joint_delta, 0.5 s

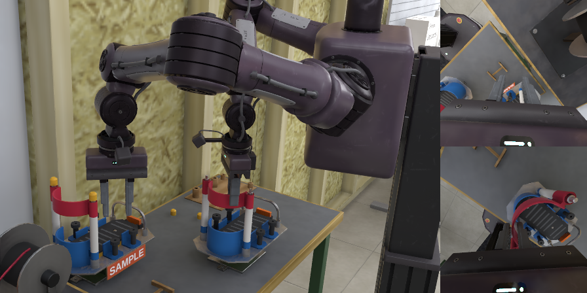R joints 108 4 -111 121 -65 5 -3, 303 34 215, 0 0 -100, 46 -89 0, 13. L joints 127 54 -130 110 -74 15 -99, 465 299 277, 0 -1 -100, 87 50 0, 32. Torso joints 778. Base. Camera 19 1149 760, 26 -90 -34, -95 -30 5

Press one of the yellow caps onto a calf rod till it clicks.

R586565589536449617542500 L500499500500500500500500 B500500500
